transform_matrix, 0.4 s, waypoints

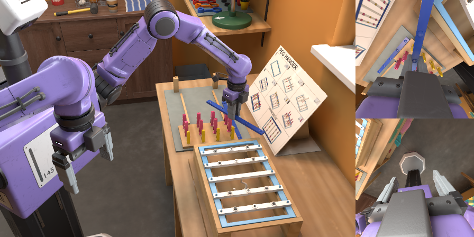R 346 -97 424, 0 0 -100, 0 -100 0, 94. L 402 573 149, 0 1 -100, -32 -95 -1, 17. Base. Camera 752 -411 910, -42 68 -60, 86 51 -2
right matrix: 1.000 0.000 0.001 0.346 0.000 -1.000 -0.001 -0.097 0.001 0.001 -1.000 0.424; gripper: 0.094
left matrix: 0.946 -0.323 0.000 0.402 -0.323 -0.946 0.008 0.573 -0.003 -0.007 -1.000 0.149; gripper: 0.017
base: 0.000 0.000 0.000

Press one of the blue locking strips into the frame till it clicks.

right matrix: 1.000 0.000 0.000 0.345 0.000 -1.000 0.000 -0.097 0.000 0.000 -1.000 0.424
left matrix: 0.758 -0.652 0.000 0.530 -0.652 -0.758 0.003 0.460 -0.002 -0.002 -1.000 0.163; gripper: 0.007
